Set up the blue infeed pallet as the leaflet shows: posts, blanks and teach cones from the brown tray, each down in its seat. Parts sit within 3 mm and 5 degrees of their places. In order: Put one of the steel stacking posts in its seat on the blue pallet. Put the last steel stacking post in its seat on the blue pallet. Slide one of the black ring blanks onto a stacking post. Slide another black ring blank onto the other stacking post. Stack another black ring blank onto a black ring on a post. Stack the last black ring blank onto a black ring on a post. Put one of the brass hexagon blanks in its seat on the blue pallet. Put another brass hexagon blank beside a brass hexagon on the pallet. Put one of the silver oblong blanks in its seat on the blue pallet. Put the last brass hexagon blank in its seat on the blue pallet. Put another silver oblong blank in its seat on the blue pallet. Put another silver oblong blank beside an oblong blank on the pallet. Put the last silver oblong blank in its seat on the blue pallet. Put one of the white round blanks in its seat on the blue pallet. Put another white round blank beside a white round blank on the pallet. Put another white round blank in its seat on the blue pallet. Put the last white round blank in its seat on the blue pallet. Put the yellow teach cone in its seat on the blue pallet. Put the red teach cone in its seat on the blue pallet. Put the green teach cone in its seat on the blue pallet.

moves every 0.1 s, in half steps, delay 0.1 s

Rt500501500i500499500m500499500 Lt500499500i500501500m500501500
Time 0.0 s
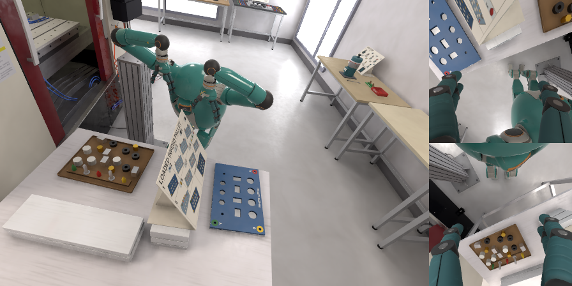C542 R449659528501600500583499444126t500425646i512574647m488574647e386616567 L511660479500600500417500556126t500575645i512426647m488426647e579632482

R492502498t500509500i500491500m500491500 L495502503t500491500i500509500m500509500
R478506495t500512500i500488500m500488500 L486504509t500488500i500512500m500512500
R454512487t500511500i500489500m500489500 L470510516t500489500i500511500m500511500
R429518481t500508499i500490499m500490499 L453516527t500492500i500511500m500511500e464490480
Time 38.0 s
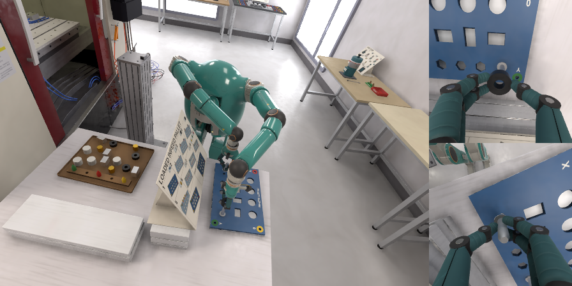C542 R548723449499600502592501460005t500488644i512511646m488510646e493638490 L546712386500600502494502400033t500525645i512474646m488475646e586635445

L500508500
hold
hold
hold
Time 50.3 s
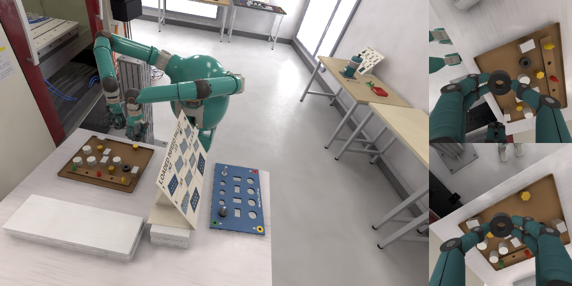C542 R398699485500600499582499442033t500475645i512525647m488524646e372616551 L431695461500600500444499417032t500525645i512475646m488475646e503625475

R590438504 L550402482
R588440504500504500500e536458475 L549404481
R588440504 L547404480
R590440504500504500500 L548402482
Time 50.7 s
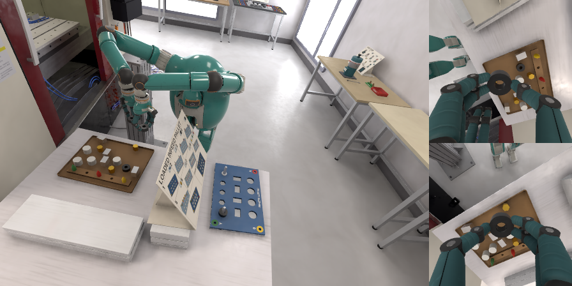C542 R420684486500600499580500440033t500475645i512525647m488524646e380606546 L443670457500600500444500417032t500525645i512475646m488475646e517610473

R589442505 L548406482
R589438503502502499500 L549402481
R589438503502504499500e554458473 L549404481e531456516
R589440503500504500500e558456475 L548404482
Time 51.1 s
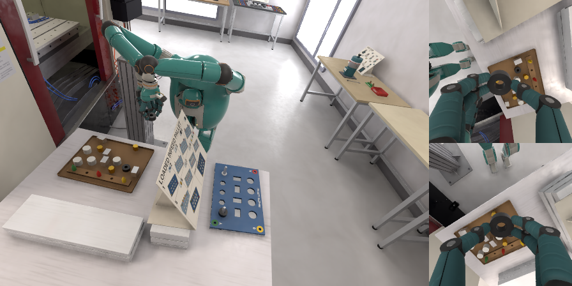C542 R438673487500600500579500439033t500475645i512525647m488524646e387600541 L452652453500600500444500417032t500525645i512475646m488475646e523603474

R588440504e560460476 L548402482
R585442503500502500500e559466477 L548408482499502498500
R580444504500504500500e559470481 L543412482
R563460503e548478486 L532434487
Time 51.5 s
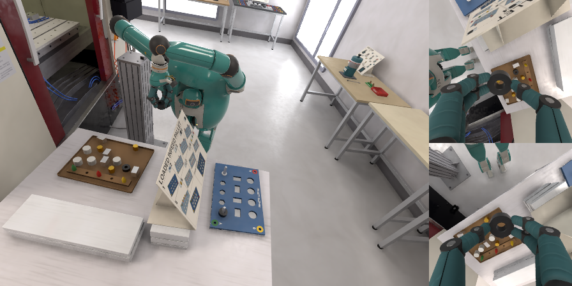C542 R457659487500600500578500437033t500475645i512525647m488524646e400591536 L462631450500600500444500417032t500525645i512475646m488475646e528595478

R540474500 L521458492
R516488499 L510482496
R504494500
hold
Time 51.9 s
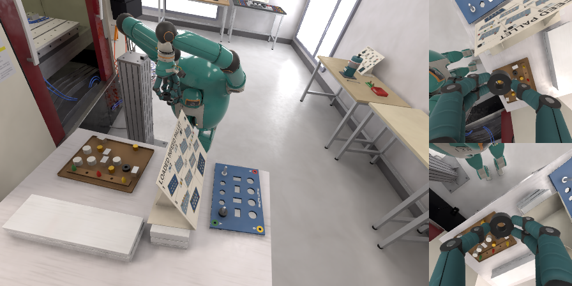C542 R467653488500600500577500436033t500475645i512525647m488524646e408588534 L468621448500600500443500418032t500525645i512475646m488475646e528592480

L500500500
hold
hold
B500504500
B501511501
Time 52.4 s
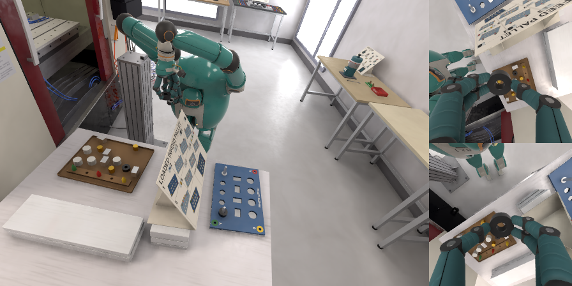C542 R467653488500600500577500436033t500475645i512525647m488524646e408588533 L468621448500600500443500418032t500525645i512475646m488475646e527592481

B502518501
B503524501
B503529502
B503532502
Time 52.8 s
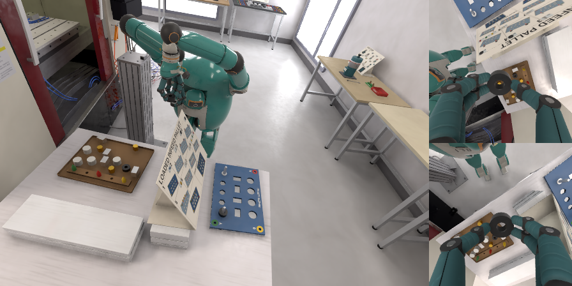C542 R473653485500600500577500436033t500475645i512525647m488524646e414588530 L474621445500600500444500417032t500525645i512475646m488475646e534592477

B503533502
B503532502
B502530502
B502525501
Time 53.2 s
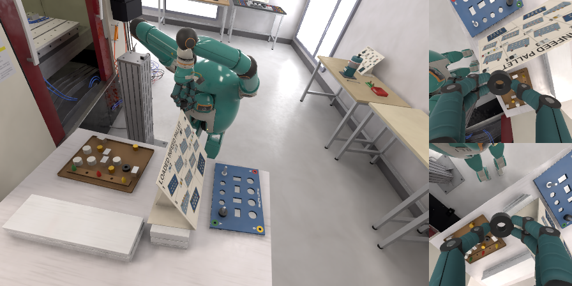C542 R488653477500600500577500437033t500475645i512525647m488524646e430588522 L489621437500600500444500417032t500525645i512475646m488475646e550592470

B502519501
B501512501
L494500502500500500500
L495500503
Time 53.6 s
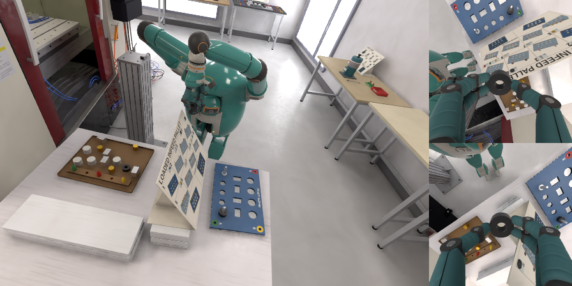C542 R495653474500600500578500437033t500475645i512525647m488524646e435588519 L496621434500600500445500417032t500525645i512475646m488475646e555592468

Rm500487496
hold
hold
L503500498
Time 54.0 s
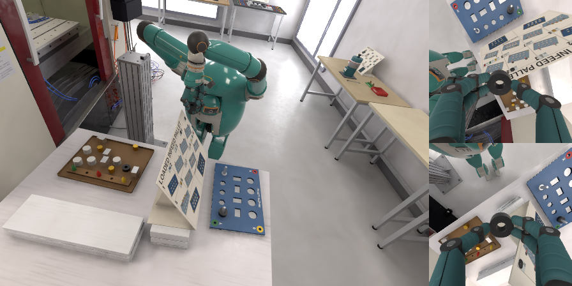C542 R494653474500600500578500437033t500475645i512525647m488524646e435588519 L495621434500600500445500417032t500525645i512475646m488475646e555592468

hold
hold
R506506498 L507514493
R516516492 L518530484
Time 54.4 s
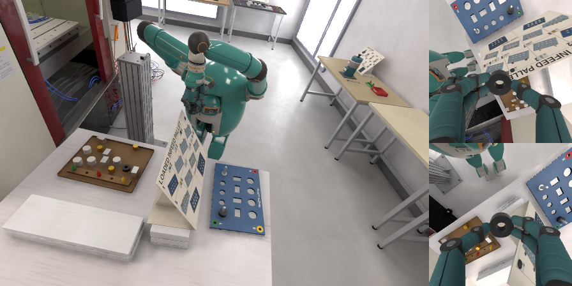C542 R494653474500600500578500437033t500475645i512525647m488524646e435588519 L496621434500600500445500417032t500525645i512475646m488475646e555592468

R533532484500502500500 L532554468
R544544479 L544572458
R552554474500502500500 L550586452
R556556472500502500500e553518460 L550586452
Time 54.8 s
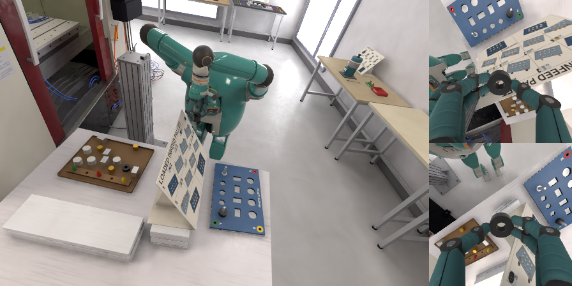C542 R501659471500600500577500436033t500475645i512525647m488524646e440590514 L502632428500600500445500417032t500525645i512475646m488475646e564596462

R557558474500502500500 L550586452
R558558475499504498500 L550586452
R558558473 L550584452501500502500
R558558473500502500500 L550588452
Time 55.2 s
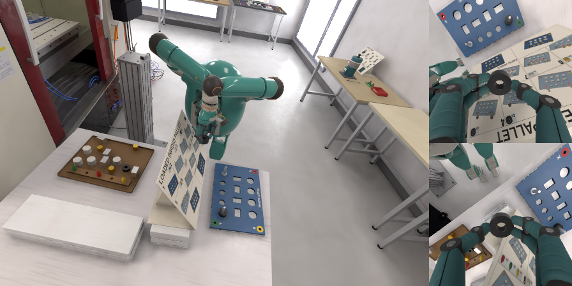C542 R513672465500600500576500435033t500475645i512525647m488524646e451595504 L513651417500600500444500417032t500525645i512475646m488475646e575604455

R558560473500502500500e562534468 L550588452e533536484
R558560473497502499500 L552588451
R557558474497502499500 L550584452
R557558474500504500500 L550588452
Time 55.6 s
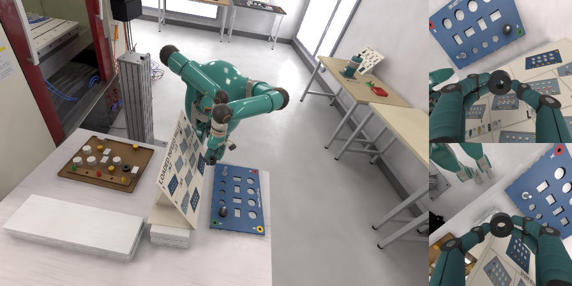C542 R527687459500600500574500433033t500475645i512525647m488524646e468606495 L525672406500600501444500417032t500525645i512475646m488475646e584615450

R557558471 L549588450
R558560473499502498500e564552485 L549588450
R557560474 L550586452
R553560476497502499500 L548586453500500500500
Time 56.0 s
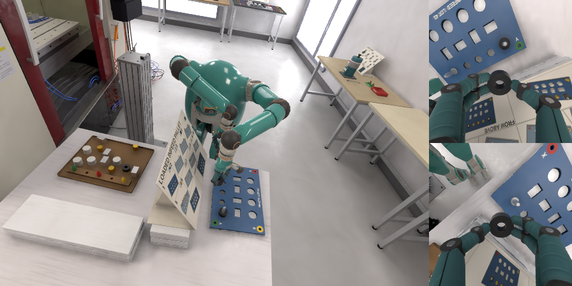C542 R540700453500600501573500432033t500475645i512525647m488524646e482619492 L536691395500600501444501417032t500525645i512475646m488475646e587626447

R544566479 L544594458
R533562484499502498500 L537590465
R518548491 L524570478
R507530496 L508548490
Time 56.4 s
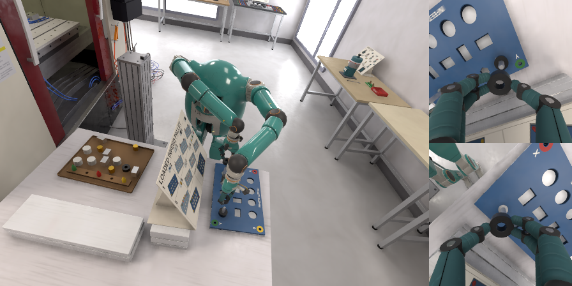C542 R548712449500600501572500431033t500475645i512525647m488524646e490629491 L544708387500600502444501417032t500525645i512475646m488475646e587635445

R502514499 L501522497
hold
hold
hold
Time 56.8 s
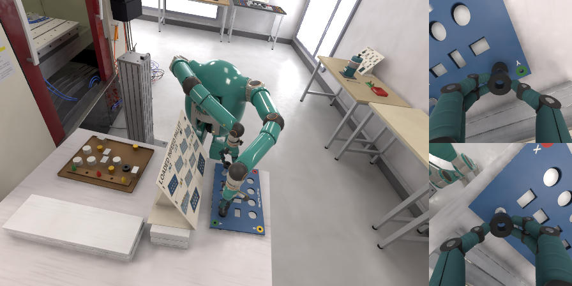C542 R549716448501600500572500431033t500475645i512525647m488524646e491633490 L546715386500600501444501417032t500525645i512475646m488475646e586639445

hold
R498502501497500499500
R496506500e498490501
R497510499
R500516500
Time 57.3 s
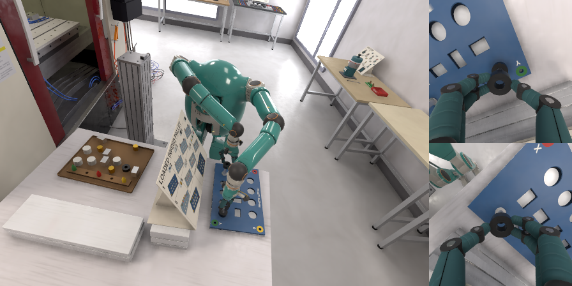C542 R548716449501600499572498431033t500475645i512525647m488524646e491632490 L546715386500600501444501417032t500525645i512475646m488475646e586639445

R500532500
R500546500
R500552500 L502504499499500498500
R499550498 L502508499
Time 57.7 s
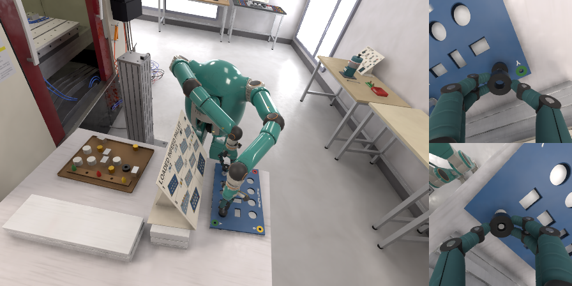C542 R548723449501600499572499431033t500475645i512525647m488524646e492636490 L546715386500600501444501417032t500525645i512475646m488475646e586639445

R500538500 L500512500501500497500
R500522500 L500518500
R500510500 L500536500
L502550499
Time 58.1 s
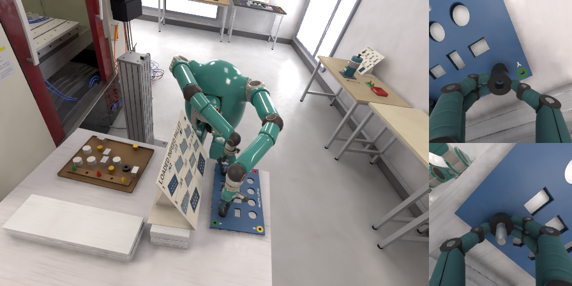C542 R548731448501600499572499431033t500475645i512525646m488524646e493642490 L546717386502600501444502417032t500525645i512475646m488475646e585641445

L500544500
L500526500
L500510500
hold
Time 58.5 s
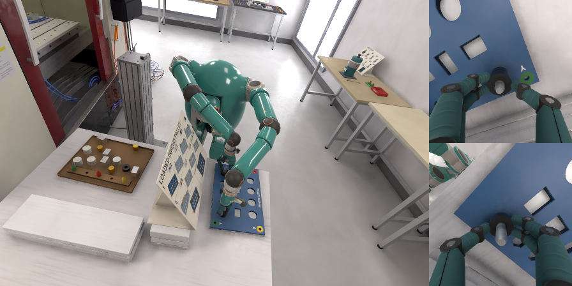C542 R548731448501600499572498431032t500475645i512525646m488524646e493642490 L546726386502600501444502417032t500525645i512475646m488475646e584646444

hold
R500502500t500508498i500493498m500493498 L500500500t500491498i500506499m500507499
Rt500500501i500499500m500499500 Lt500501500i500501500m500501500
Rt500499500i500501500m500502500 Lt500501500i500499500m500499500
R500500500t500498500i500503500m500503500 L500496500t500503500i500497500m500497500
R498496501t500497499i500504500m500504500 L501482497t500503500i500496500m500496500
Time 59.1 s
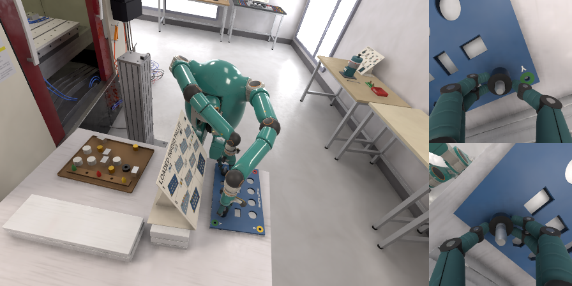C542 R548731448501600499572498431037t500473646i512527647m488526646e493642490 L546726386502600501444502417037t500527645i512473646m488473646e584645444

R500486500t500495499i500505500m500505500 L499462498498500501500t500505500i500495500m500495500
R500472500t500496500i500503500e501474502 L498432504i500497500
R501458502 L496410509498500501500t500497500i500504500m500504500
R501446502 L492398517t500494499i500504499m500505499e521434510
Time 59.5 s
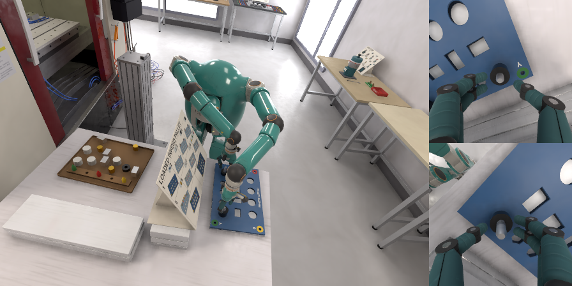C542 R548725448501600499572498431045t500468645i512531647m488531646e492637490 L545712386501600500444500417044t500531645i512470646m488470647e587637445

R499440506501500502500 L484398527t500497500i500503500m500503500e516434514
R495436510 L479398534501500502500t500496499i500503499m500503499e514438515
R491438520501502502500 L475400539t500490498i500508499m500508499
R485446533 L477402543t500498500i500501500m500502500
